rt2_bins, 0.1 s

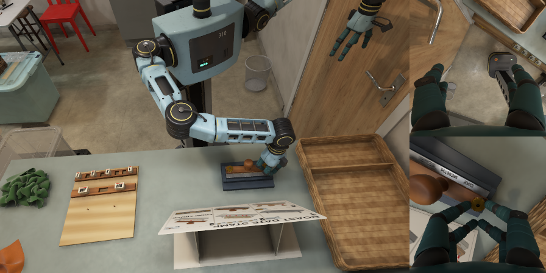R 523 -26 78, 0 0 -100, 4 100 0, 21, tips 18 -18 131, 19 19 131, -19 7 127, -19 -7 127. L 402 412 347, 0 0 -100, 0 -100 0, 112, tips 19 66 131, 19 -66 131, -19 -66 131, -19 66 131. Base. Camera 775 -439 863, -53 30 -80, 55 84 -5

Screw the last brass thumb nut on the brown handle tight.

0 128 128 128 128 128 133 193 128 126 128 128 130 128 128 130 128 128 126 128 128 128 128 128 128 128 0 128 128 128 128 128 128 128 128 128 128 128 128 128 128 128
